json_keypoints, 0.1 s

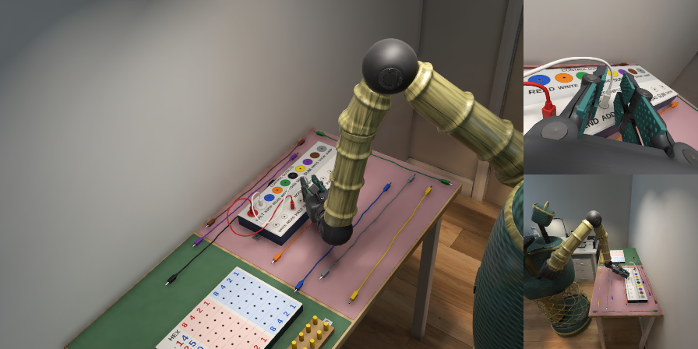R 705 -239 88, 62 -77 -18, -78 -63 0, 22. Base. Camera 189 974 1270, 37 -67 -65, -90 -42 -9
{"arm": {"points": [631.1, -147.0, 109.8, 721.5, -225.8, 88.2, 688.8, -252.1, 88.2]}, "base": [0.0, 0.0, 0.000]}

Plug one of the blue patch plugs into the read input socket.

{"arm": {"points": [623.1, -125.5, 152.4, 715.3, -201.0, 121.2, 670.6, -234.7, 120.9]}}
